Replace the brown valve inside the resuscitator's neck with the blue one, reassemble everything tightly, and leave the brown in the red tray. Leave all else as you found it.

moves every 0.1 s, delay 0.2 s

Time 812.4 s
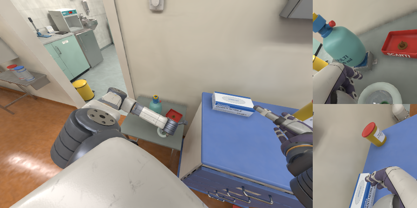C548 R592562300494519598594533499096t515488623i521606624m504606625r487607622l472604602e630544200 L518668347500600500525500403074t515513623i515393623m506456575r490460566l479461559e450593347 E546548

Lt502516487i504482487m499424518r494420534l490432535
Li503489489m500446499r499426509l490420507
Lt500504495i501496495m500472493r502459493l493441486
Lt499501498m500489495r503481491l500476484
Lt499498501i500505503m500499501r501495499l502497497
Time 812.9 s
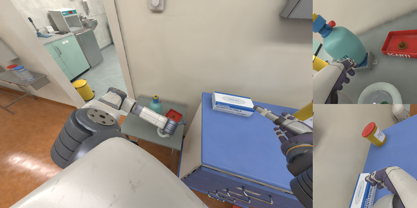C548 R592562300494519598594533499096t515488623i521606624m504606625r487607622l472604602e630544200 L518668347500600500525500403096t516536607i521370608m504377612r486382612l469391599e450593347 E546548

L500506500t500491508i500513510m500511509r500507508l503511510
L500515499t500488510r500510509l502511510
L500524499i500511509m500512509r500513509l501511509
L500527500t500492506i500512508m500512508r500514508l501511507
L500524500t500495503i500512507m500512506r500513506l501513507
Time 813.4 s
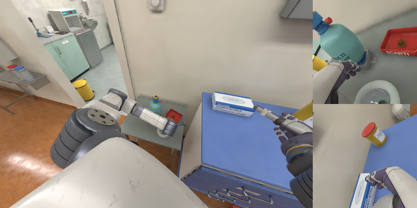C548 R592562300494519598594533499096t515488623i521606624m504606625r487607622l472604602e630544200 L518672347500600500525500403096t515527614i521381616m504382618r487381615l472390598e450594346 E546548

L500518500t500495502i500514506m500513504r500512504
L500510500t500495502i500513503m500512501r500511501l500505502
L500504500t500492505i500510502m500511501r500510500l500500501
Lt500492504i500494498m500506500r500504500l500501501
Lt500489504m500505500r500504500
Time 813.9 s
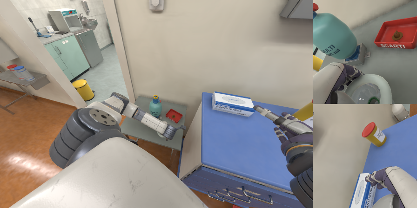C548 R592562300494519598594533499096t515488623i521606624m504606625r487607622l472604602e630544200 L518681347500600500525500403096t515518620i521400625m504400625r488400622l472404606e452599343 E546548

Lt500496501i500507501m500501500r500505500l500504502
Lt500487502i500517503m500504500
Lt500478503i500522503m500508500r500503500
Lt500474503i500513502m500506500r500504500
L500498500t500471504i499519500m500512499l500504501
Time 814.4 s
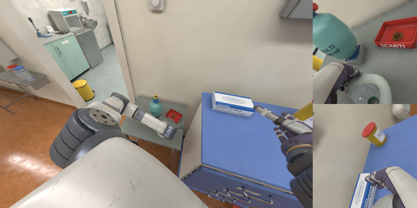C548 R592562300494519598594533499096t515488623i521606624m504606625r487607622l472604602e630544200 L518681347500600500525500403091t515510623i521403625m504406625r487407621l472407608e452599343 E546548

L500495500t500470505m500511500r500505500l500506501
L500490500e500494505
L500486500i500515501m500509500
L500478500500498500500
L500471500500495500500
L500463501500490500500t499469504i499515501
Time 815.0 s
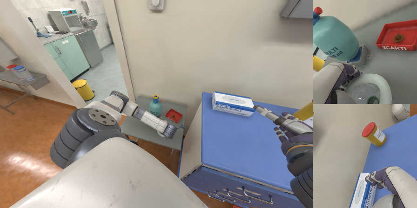C548 R592562300494519598594533499096t515488623i521606624m504606625r487607622l472604602e630544200 L518677347500600500525500403090t515512623i521405624m504408625r487408621l472412609e452597345 E546548

L500456502500485500500
L499452503500482500500e505490507
L499452503500481500500t498470504l501502501e507489508
L499453505500481500500e513476515
L499457506500482501500e518457523
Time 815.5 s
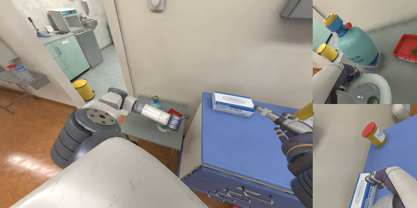C548 R592562300494519598594533499096t515488623i521606624m504606625r487607622l472604602e630544200 L518658348500600500544500410090t516511623i521405624m504408625r487408621l472412609e451592348 E546548

L498456508500482501500e518444525
L496455510499481501500e513442520
L495454514499480500500e507446514
L494455518500480500500e502451509
L492457523500480500500e499453505
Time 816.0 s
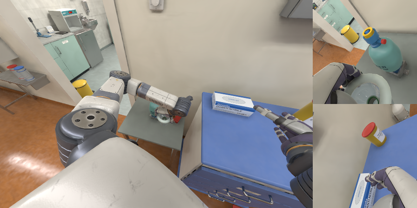C548 R592562300495519598594533499096t515488623i521606624m504606625r487607622l472604602e630544200 L516634351500600500571500429090t515511623i521405624m504408625r487408621l472413609e458571357 E546548

L490462529500481501500t497471504m501509500r501505501l500501500e494461502
Re500500500 L489470535499481500500e491468500
L487483540499481500500e492472498
Re500499500 L485491544500480500500r501504500e497476498
L484495546501480500500e500483499
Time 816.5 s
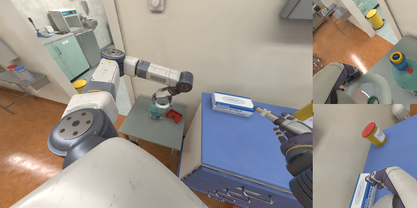C547 R592562300494519598594533499096t515488623i521606624m504606625r487607622l472604602e630544200 L512614364500600500591500458090t515511623i521405624m504408625r487408622l472413609e456550360 E546548

L485498545501482500500e502491500
L485502542500484500500e502499500
L488501536500488500500
L491501529501492501500
L494501519501496501500
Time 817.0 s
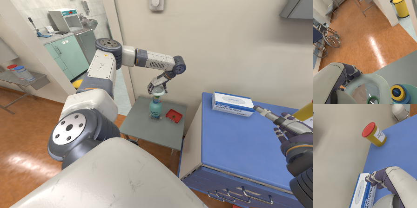C548 R592562300494519598594533499096t515488623i521606624m504606625r487607622l472604602e630544200 L504612387500600499600500491090t514511623i521405624m504408625r487407622l472412609e456542359 E546548

L497501508501498500500
hold
hold
L500500500
L500501501
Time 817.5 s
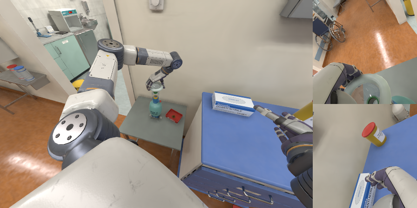C548 R592562300494519598594533499096t515488623i521606624m504606625r487607622l472604602e630543200 L501612395500600500600500499090t514511623i521405624m504408625r487407622l472412609e457543359 E546548

L499507501500500498500
L498513501500500497500
L497515501500500497500
L499515500
L500511500
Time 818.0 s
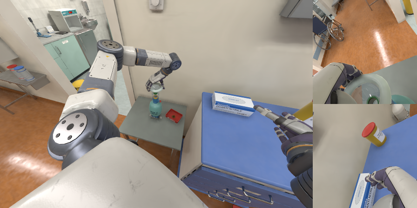C548 R592562300494519598594533499096t515488623i521606624m504606625r487607622l472604602e630543200 L501615396502600500600498499090t514511623i521405624m504408625r487407622l472412609e456544359 E546548

L501507500
L501504499500504502500
L502502499500508504500
L501503499500513503500
L499503500500519502500t499471504l501502500e494496499
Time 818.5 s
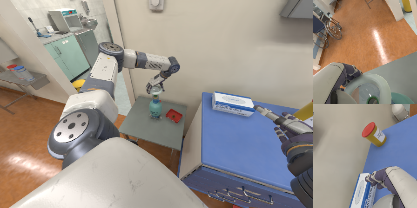C547 R592562300494519598594533499096t515488623i521606624m504606625r487607622l472604602e630543200 L501620396503600500600497497090t514511623i521405624m504408625r487408621l472412609e456546360 E546548

L498503500500533502500
L498503500500546502500
L498503499500553502500e463496491
L499503500500555501500
L499503500500557501500
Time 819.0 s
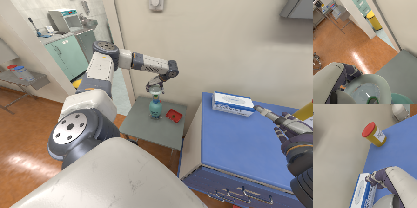C547 R592562300494519598594533499096t515488623i521606624m504606625r487607622l472604602e630544200 L501620396501600500588499452090t514512623i521406624m504409625r487408621l472413609e449545358 E546548

L499503500501556501500
L499503499502556501500
L499503500502556501500
L498503500502552501500
L498503501501546500500t500472504m500508499l500501500
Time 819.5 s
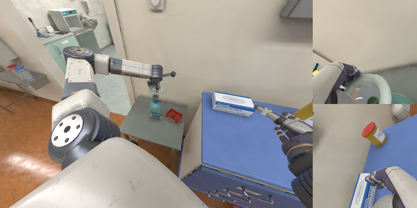C547 R592561300494519598594533499096t515488623i521606624m504606625r487607622l472604602e630543200 L502619396501600499509499400090t514511623i521406624m504409625r488408621l472413609e426547350 E546548

L499503501501542500500
L499503501501539499500
L498503501501536499500
L498502501501534499500
L499503501501535499500
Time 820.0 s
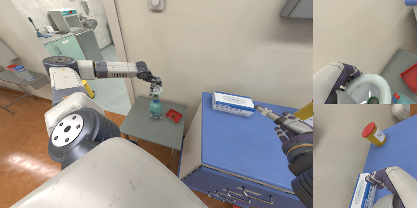C547 R592561300494519598594533499096t515488623i521606624m504606625r487607622l472604602e630543200 L501619395499600499433498426089t515511623i521406624m504409625r488408621l472413609e414551341 E546548

L499503501501535499500
L500502501501535499500
L500502501500539499500
L500502501500544499500
L501502501500548499500
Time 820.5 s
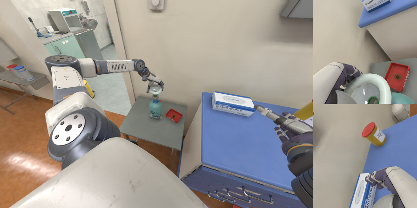C547 R592561300495519598594533499096t515488623i521606624m504606625r487607622l472604602e630543201 L501619396499600500403499477089t515511623i521406624m504409625r488408621l472413609e416551343 E546548

L501502501500552499500
L501502501499555499500e550498523
L501502500499557499500t498472504r501504501l501500501
L501502500499557499500
L501502500499555500500t497472504l501502501e552503514
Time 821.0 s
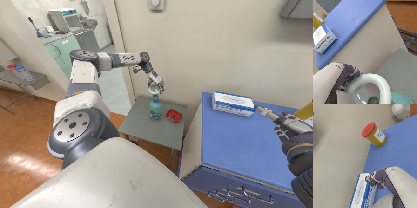C547 R592561300495519598594533499096t515488623i521606624m504606625r487607622l472604602e630543200 L501620396499600501419499559089t515511623i521406624m504409625r488408621l472413609e434550354 E546548

L501502500499556500500
L500502500499556500500r501503500l501501500e543499506
L500502499498545500500
L501501499498523501500
hold
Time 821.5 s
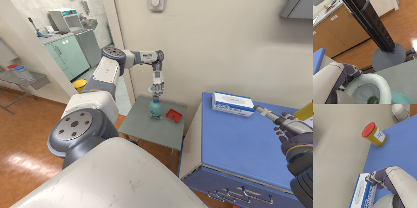C547 R592562300495519598594533499096t515488623i521606624m504606625r487607622l472604602e630544200 L501620396500600501505499600089t515511623i521406624m504409625r488408622l473413609e459550360 E546548

hold
hold
L500502500499499500500t499479504i499510501m500505500r500502500l500501500
L500501500499497500500t500493502i500504501m500502500r500501500
L500501499499496500500t500501499i500499500m500499500r500499500l501500500
